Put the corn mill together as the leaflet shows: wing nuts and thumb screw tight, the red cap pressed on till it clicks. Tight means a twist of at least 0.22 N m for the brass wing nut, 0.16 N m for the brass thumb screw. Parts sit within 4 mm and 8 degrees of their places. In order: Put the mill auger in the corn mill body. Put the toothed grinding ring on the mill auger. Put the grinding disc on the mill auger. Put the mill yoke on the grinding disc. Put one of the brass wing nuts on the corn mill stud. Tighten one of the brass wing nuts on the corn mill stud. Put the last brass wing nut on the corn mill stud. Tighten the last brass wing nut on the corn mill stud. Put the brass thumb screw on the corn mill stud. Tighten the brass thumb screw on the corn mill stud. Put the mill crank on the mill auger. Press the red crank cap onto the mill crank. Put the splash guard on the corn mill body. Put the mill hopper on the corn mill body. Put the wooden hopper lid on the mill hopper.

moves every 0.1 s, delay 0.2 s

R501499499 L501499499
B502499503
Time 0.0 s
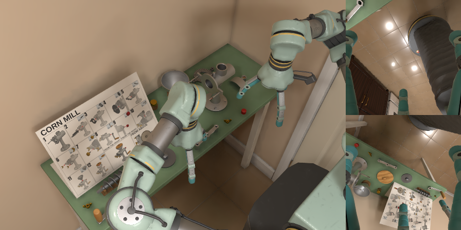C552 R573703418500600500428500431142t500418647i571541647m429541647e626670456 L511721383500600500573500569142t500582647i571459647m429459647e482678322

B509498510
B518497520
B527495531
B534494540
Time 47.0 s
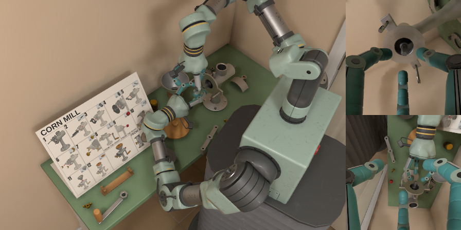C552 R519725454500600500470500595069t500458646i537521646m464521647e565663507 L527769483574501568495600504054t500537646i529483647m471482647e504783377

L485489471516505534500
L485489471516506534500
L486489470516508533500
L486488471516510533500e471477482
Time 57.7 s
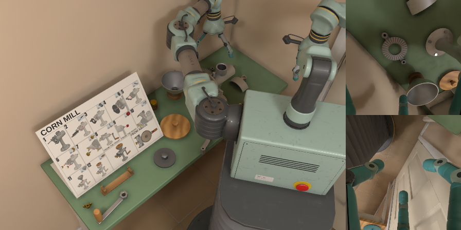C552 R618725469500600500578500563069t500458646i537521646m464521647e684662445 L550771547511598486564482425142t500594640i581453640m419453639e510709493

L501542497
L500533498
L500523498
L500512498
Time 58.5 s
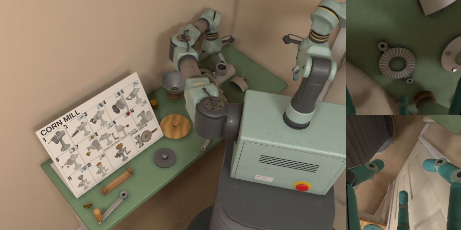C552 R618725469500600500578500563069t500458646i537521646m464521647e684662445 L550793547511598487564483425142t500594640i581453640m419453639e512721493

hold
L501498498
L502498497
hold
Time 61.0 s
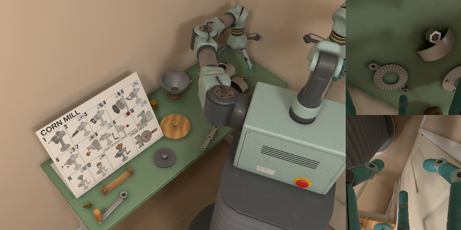C552 R633725467500600500586500551069t500458646i537521646m464521647e695662434 L577792554509598485552483417142t500594640i581453640m419453639e532720505

L479501494497494497500
L470501493495491496500
L469502493495491496500
L473506494496492497500
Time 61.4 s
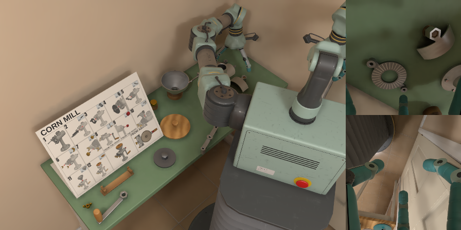C552 R634725468500600500586500551069t500458646i537521646m464521647e695663434 L573793553512598483556480419142t500594640i581453640m419453639e526721505

L480512494497493498500
L489516496498496499500
L495518497
L499518498
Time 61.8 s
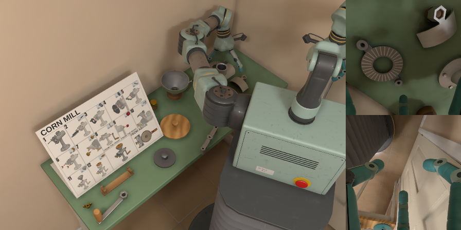C552 R633725467500600500586500551069t500458646i537521646m464521647e695663434 L564796551517596480562474426142t500594640i581453640m419453639e520724503

L500517498
L500511498
hold
hold
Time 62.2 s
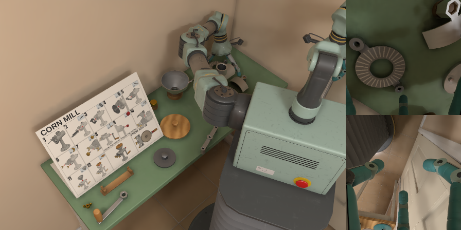C552 R633725468500600500586500551069t500458646i537521646m464521647e695663434 L563803551517596479563473427142t500594640i581453640m419453639e522728503

hold
Lt500490506i493504505m506503505
Lt500487507i490506507m509505507
Lt500488505i490506506m510506506
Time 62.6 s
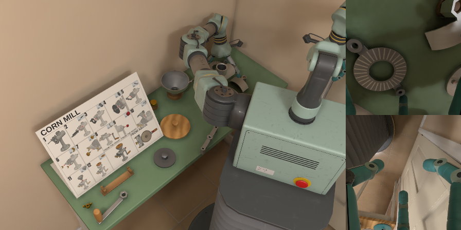C552 R633725467500600500586500551069t500458646i537521646m464521647e695662434 L563804551517596479563473427142t500591641i580454641m420454640e522728503

Lt500492502i501499499
Lm501500500
Lt500498500
Lt500497500
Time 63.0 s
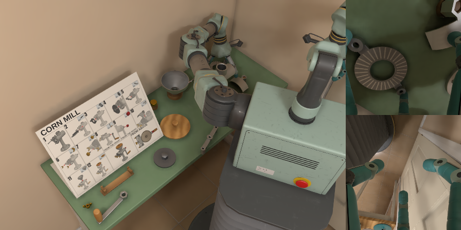C552 R633725468500600500586500551069t500458646i537521646m464521647e695662434 L563804551517596479563473427142t500578647i578456642m425458644e521728503

Lt500496500
Lt500498500
Lt500499500
hold
Lt500499500
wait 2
Lt500501500
Lt500497502i490505504m510505504
Lt500484504i475514509m526514508
Lt500471503i460523509m542523508
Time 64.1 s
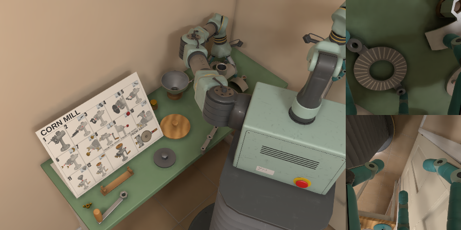C552 R633725468500600500586500551069t500458646i537521646m464521647e695663434 L563804551517596479563473427142t500573647i577456642m425458644e522728503

Lt500472500i455524507m546524505
Lt500482499m546519504
Li454515505m546514503
Lt500499500
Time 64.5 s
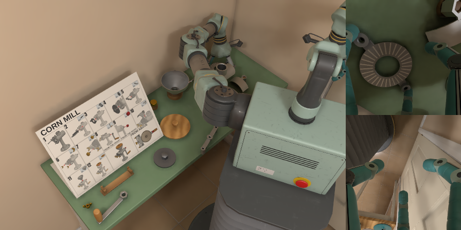C552 R633725468500600500586500551069t500458646i537521646m464521647e695663434 L563804551517596479563473427116t500541649i575471645m428474647e521728503

Li456510505m545509503
Lt500506501i462506506m539506505
Lt500532497i487493501m509490499
Li485492501m510489499
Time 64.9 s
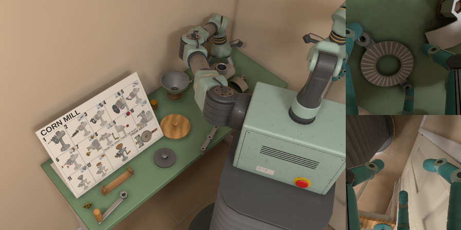C552 R633725468500600500586500551069t500458646i537521646m464521647e695662434 L563804551517596479563473427115t500541650i575473645m428475647e521728503

L500498498500500500500i483493501m512490498
Li482497502m516496501
Li480500504m519499503
L501497498i477500504m522500504
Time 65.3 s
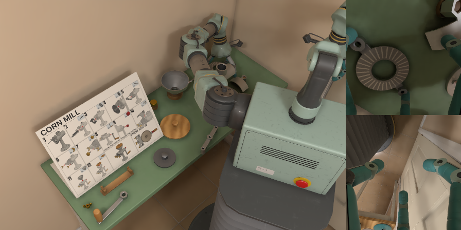C552 R633725468500600500586500551069t500458646i537521646m464521647e695662434 L563804551518596479563473427142t500571647i574463643m425461642e521728503

Li475501505m525502505
L501492498i473501505m527503506
L500483498i471502505m530505507
L500474499i469503506m532506507
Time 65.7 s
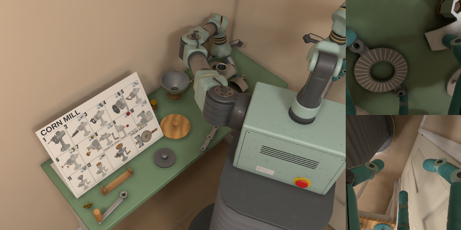C552 R633725468500600500586500551069t500458646i537521646m464521647e695662434 L564804551518596479563472427142t500572646i573461642m426458641e521728503

L500470499i467505506m535508507
L500466498i464506506m537509507
L500460498i461507506m539510507
L501454498i459508506m541510507
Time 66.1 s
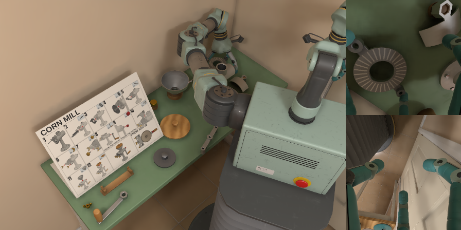C552 R633725468500600500586500551069t500458646i537521646m464521647e695662434 L563795551518596479563473427142t500572646i574460642m426459642e519723503

L501450498i457509506m544511506
L501448497i455509505m546511505
L501448497i452510505m548511505
L502449496500499501500i450511504m549511504
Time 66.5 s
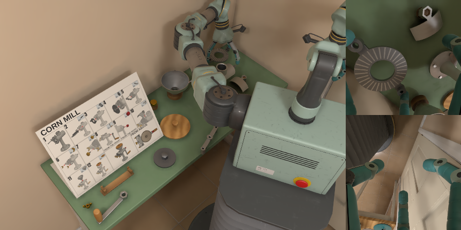C552 R633725468500600500586500551069t500458646i537521646m464521647e695662434 L563779551518596479563473427142t500572646i574460643m427462643e516714503

L504451494500496502500i448512504m551511503
L506456491501489505500i445513504m553511503
L508462489502480509500i443514503m555512502
L510467487503472511500i443513502
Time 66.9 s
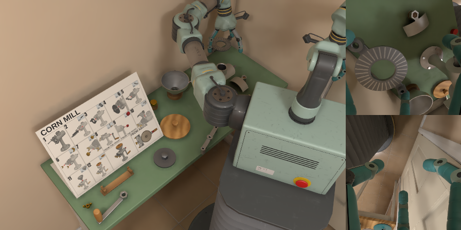C552 R633725468500600500586500551069t500458646i537521646m464521647e695662434 L564762550517597480567474430142t500572647i573460643m427463644e514704503

L512469485504468512500i443512502m556511502
L513470484505466512500i443511502e502489499
L513472482506466511500i443510502m557510502e504489500
L514476480506466510500m557509502
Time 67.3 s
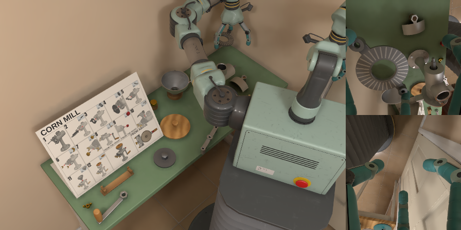C552 R633725468500600500586500551069t500458646i537521646m464521647e695662434 L568752546509599490590488459142t500572647i573461643m427464644e512698502

L515479479506466508500i442509501
L516482477505465506500m557508501
L517486475502464504500m558507501
L518490472500464502500i441508501
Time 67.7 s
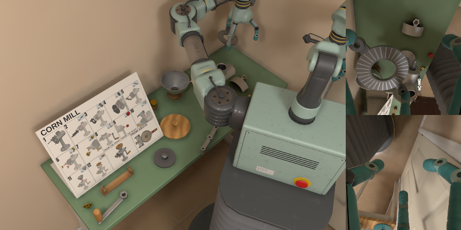C552 R633725468500600500586500551069t500458646i537521646m464521647e695663434 L573744540501600499600499499142t500572647i573461643m427464644e513695502

L519493470500464501500m559506501
L518496469500464501500i441507501
L518497469500464501500m559505501
L519498469499464500500i440507501m560505501e513513505
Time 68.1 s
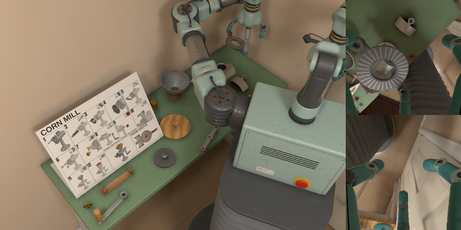C552 R633725468500600500586500551069t500458646i537521646m464521647e695663434 L579742530500600500590500543142t500572647i573461643m427463644e515696503

L519498468499464500500i440506501m560504500e514514505
L519498468499464500500m561504500e516513505
L519498468500464501500m561504500e518513505
L519497469500464501500i439507501m561504500
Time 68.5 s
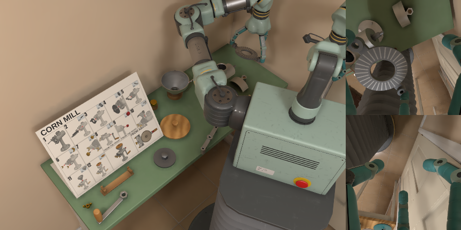C552 R633725468500600500586500551069t500458646i537521646m464521647e695663434 L585742519500600500563500578142t500572647i574459643m427461643e519700504

L518498470499465501500
L516498474499469500500i438506500e516505503
L512498479499476500500m561505499e513501502
L508498485500484500500
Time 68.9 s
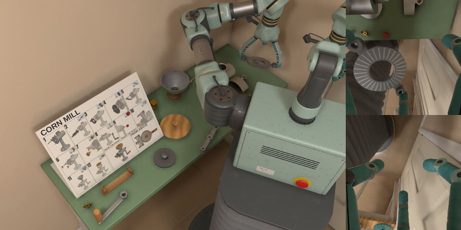C552 R633725467500600500586500551069t500458646i537521646m464521647e695662434 L592742509500600500525500597142t500572647i574459643m428458643e525704506

L505498489499489500500m561506500
L503498493499493500500i438506500
hold
hold
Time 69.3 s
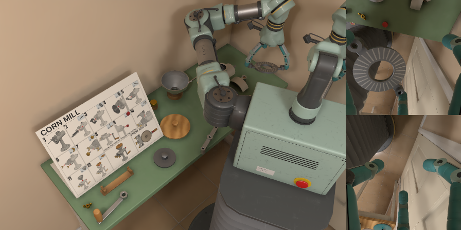C552 R633725467500600500586500551069t500458646i537521646m464521647e695663434 L594742505500600500508500600142t500572647i574458643m427457643e527704506

Li438506500m561508500
hold
L500497498
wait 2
Li438505500m561509501
B500500503
Lm560509501 B499501509
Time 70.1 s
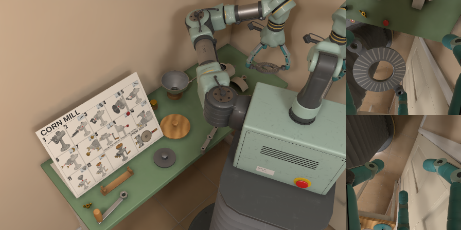C552 R633725467500600500586500551069t500458646i537521646m464521647e695663434 L594742505500600500507500600142t500572646i573458643m427457643e528704506

Li438506500 B498503519
L499498499500500500500 B497504529
B497505539
B496506547
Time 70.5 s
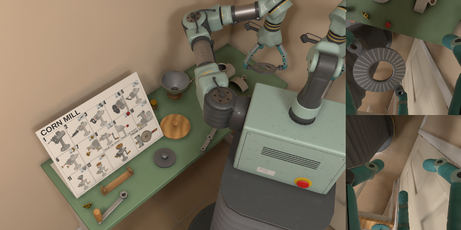C552 R629725469500600500584500555069t500458646i537521646m464521647e692663439 L588742505500600500503500600142t500572646i573457643m427457643e521704503

Lm560510501 B495507555
B494508563
B493509570
B493510575
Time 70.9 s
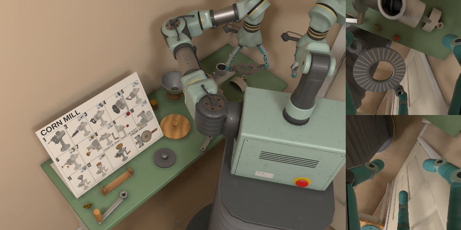C552 R612725474500600500574500567069t500458646i537521646m464521647e679663454 L566742503500600500487500599142t500572646i573457643m427457643e501704491

Li438507500 B492510579
B492511583
B492511585
B492511586
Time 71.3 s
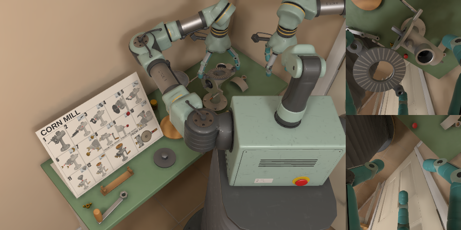C552 R587725476500600500557500582069t500458646i537521646m464521647e657663471 L536742494500600500466500594142t500572646i573457643m427457643e475704467

Lm560511501 B491511586
Li439507500 B491511584
B492510582
B493510578
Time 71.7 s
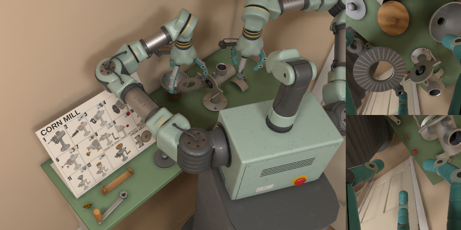C552 R559725472500600500536500593069t500458646i537521646m464521647e629663484 L506742477500600500444500583142t500572646i573457643m427457643e453704436

B493510573
B493509567
L502498499 B494507561
B495506553
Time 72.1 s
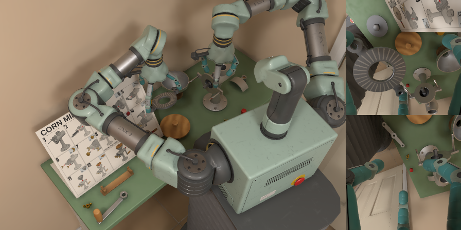C552 R537725462500600500515500599069t500458646i537521646m464521647e602663489 L484742456500600500428500569142t500572646i573457643m427457643e441704405

B496506544
Li439508500 B497505535
B498504526
Lm559511501 B499502516
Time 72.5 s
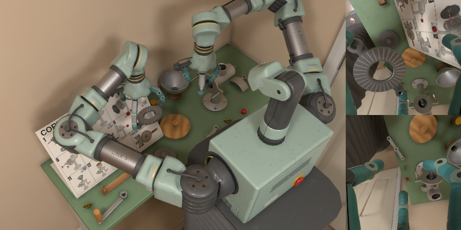C552 R525725454500600500502500600069t500458646i537521646m464521647e586663490 L473742441500600500419500559142t500572646i573457643m427457643e437704385

hold
hold
hold
hold
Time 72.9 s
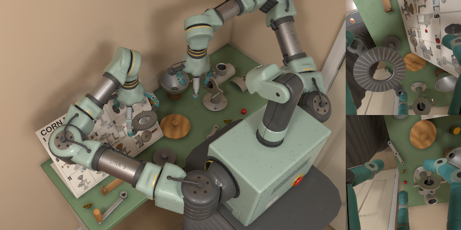C552 R522725453500600500499500600069t500458646i537521646m464521647e582663490 L470742438500600500417500556142t500572646i573457643m427458643e436704381

hold
hold
L501499499500500500500
hold
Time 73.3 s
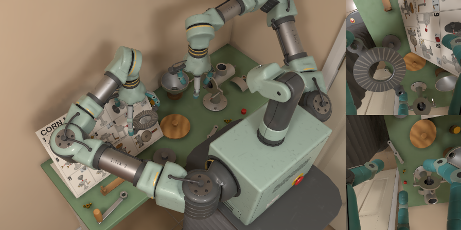C552 R522725453500600500499500600069t500458646i537521646m464521647e582663490 L471742438500600500417500556142t500572646i573457643m427458643e436704381

hold
hold
hold
hold
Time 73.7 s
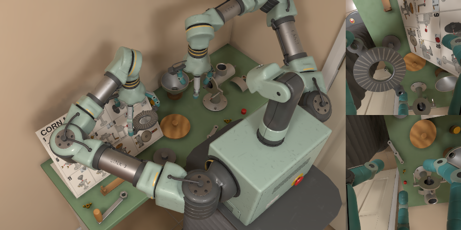C552 R522725453500600500499500600069t500458646i537521646m464521647e582663490 L471743438500600500417500556142t500572646i573457643m427458643e436705381

hold
hold
Li440509501
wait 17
Li440509501
hold
hold
hold
hold
hold
hold
hold
hold
hold
hold
hold
hold
Li440510501
hold
L505501502502497497500
L509504506504492494500
L516510511507486489500
L521515515510482485500
L525519519511478481500
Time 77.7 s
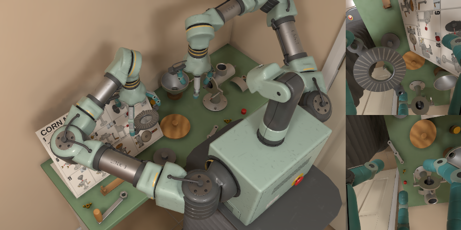C552 R522725453500600500499500600069t500458646i537521646m464521647e582663490 L473744439504600503414502552142t500572646i573458643m427458643e436710381

L527521521511476479500
L529522522510475477500
L530522522509476475500
L529522522508477474500
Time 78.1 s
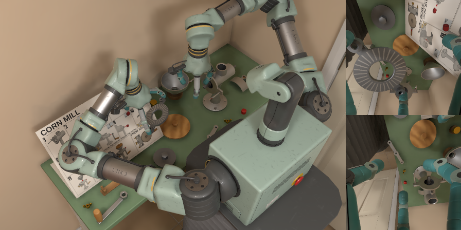C552 R522725453500600500499500600069t500458646i537521646m464521647e582663490 L482751447523595520406517528142t500572646i573458643m427458643e440731381

L529522522507478473500e535571497
L529523522505479472500
L529523522504480470500
L529523523503481469500
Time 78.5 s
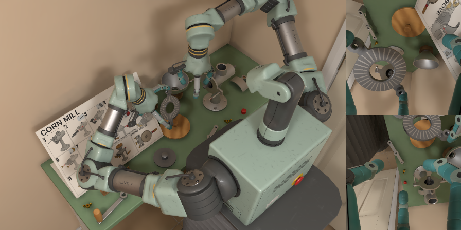C552 R522725453500600500499500600069t500458646i537521646m464521647e582663490 L493759455543582538411545504142t500572646i573458643m427458643e451756380

L529523523502482469500
L530524522501484468500
L530523522500486468500
L529522522500488468500
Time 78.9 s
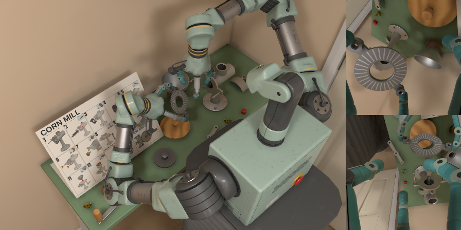C552 R522725453500600500499500600069t500458646i537521646m464521647e582663490 L503768464560561552435575488142t500572646i573458643m427458643e470777378

L527519522499490471500
L526516520500493479500
L524513519
L522511517m560509501
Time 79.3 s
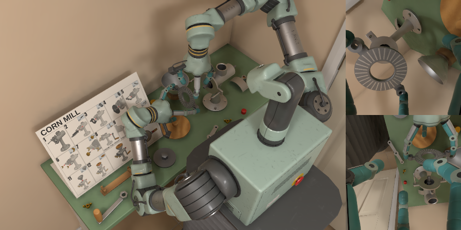C552 R523725453500600500499500600069t500458646i537521646m464521647e582663490 L513775473570536561470593480142t500572646i573458643m427459643e491788378

L520509515e508498510
L513505510
hold
L501498500500500500500i440509501
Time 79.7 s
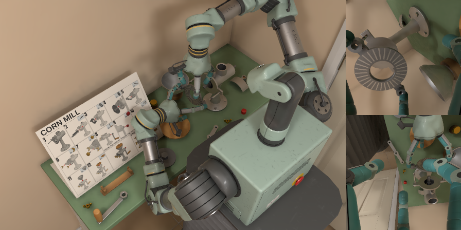C552 R523725453500600500499500600069t500458646i537521646m464521647e582663490 L521780479571532562475595479142t500572646i573458643m427459643e496789380

hold
hold
Lm560508501
hold
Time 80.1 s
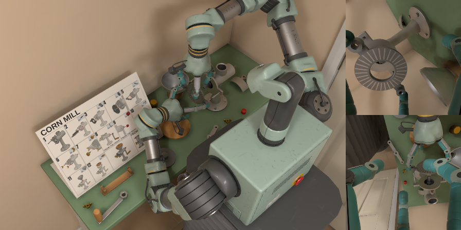C552 R523725453500600500499500600069t500458646i537521646m464521647e582663490 L522780480571533562475595479142t500572646i573458643m427459643e496788380

hold
hold
Lm561508501
hold
hold
hold
Lm561507501
hold
hold
hold
hold
hold
Lm561507500
hold
hold
hold
Lm561506500
hold
hold
Lm562506500
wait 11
Lm562505500
hold
hold
hold
hold
hold
Le486497497
Le474493494
Le464490492
Lm562506500e463488493
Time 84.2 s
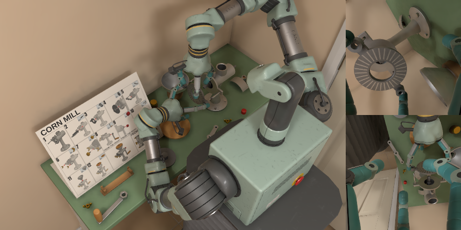C552 R523725453500600500499500600069t500458646i537521646m464521647e582663490 L522780480571533562475595479142t500572646i573458643m427458643e492788379

Li439508501e463486493
Le465484495
L501498500501500499500e474487497
L503499502502500498500e488493499
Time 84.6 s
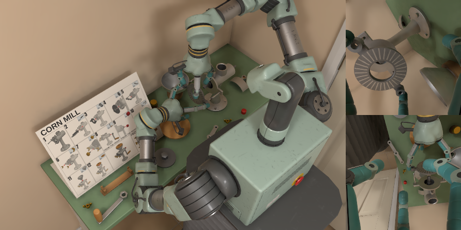C552 R523725453500600500499500600069t500458646i537521646m464521647e582663490 L522780480571533562475595479142t500572647i573458643m427458643e479783377

L504499503503500497500e499499501
L505498504504500497500e504501502
L505499504503500497500e505502503
L506499504503500498500
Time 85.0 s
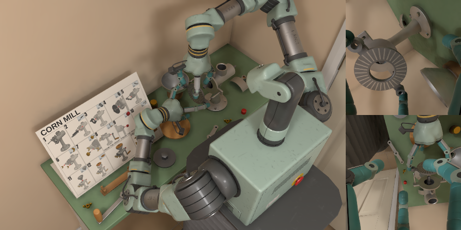C552 R523725453500600500499500600069t500458646i537521646m464521647e582663490 L523780481572530563477596481142t500572647i573458643m427458643e477782376

L506498503502500498500
L506497503
L505498503
L505498504
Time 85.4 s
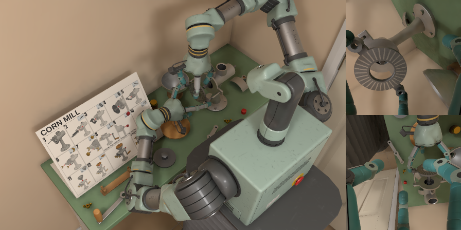C552 R523725453500600500499500600069t500458646i537521646m464521647e582663490 L525780483573526564480597484142t500572647i573458643m427458643e479782377

L506498504
L506497504499500502500
L506497503497500504500i439507500
L506496503495500506500
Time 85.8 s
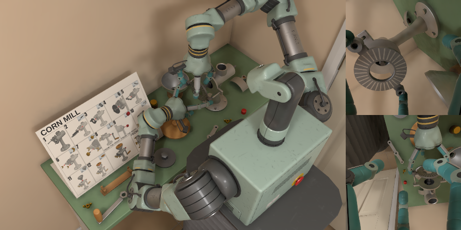C552 R523725453500600500499500600069t500458646i537521646m464521647e582663490 L527780485573526564480597484142t500572647i573458643m427458643e480782379

L506496503494500506500
L506496504494500507500
L506496504494501507500
L506496504494501508500
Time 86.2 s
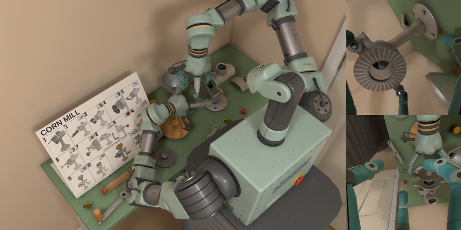C552 R523725453500600500499500600069t500458646i537521646m464521647e582663490 L528780486571534562474594478142t500572647i573458643m427457643e478779383

L506496504493500507500m561507500
L506496503493500507500
L506496503494500506500
L506497503496500505500
